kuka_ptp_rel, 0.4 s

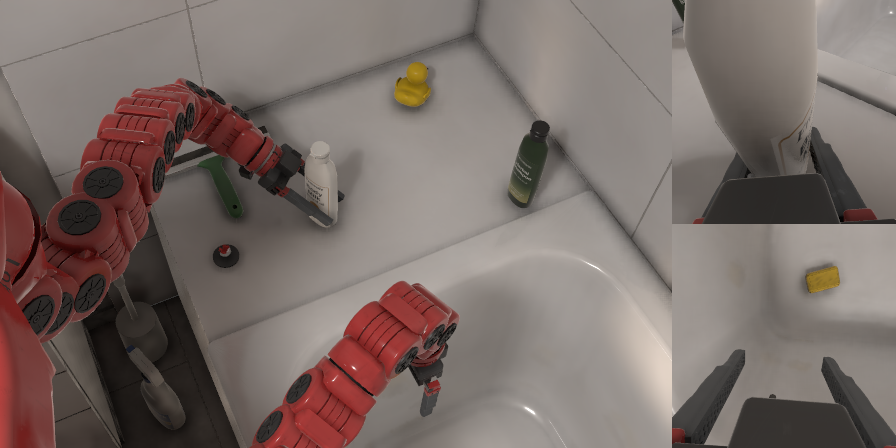R joints 22 17 -33 11 -39 -37 22, 600 24 50, 0 0 -100, 0 -100 0, 80. L joints 33 30 12 -11 57 -25 -134, 625 393 43, 57 -61 -56, -73 -69 1, 46. Torso joints 473. Camera 277 -412 1322, 22 50 -84, 91 -42 -1

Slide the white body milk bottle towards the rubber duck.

L: PTP_REL {A1 -1.41, A2 -1.05, A3 -0.86, A4 1.50, A5 10.23, A6 3.33, A7 8.89}
L: GRIP(36.5)
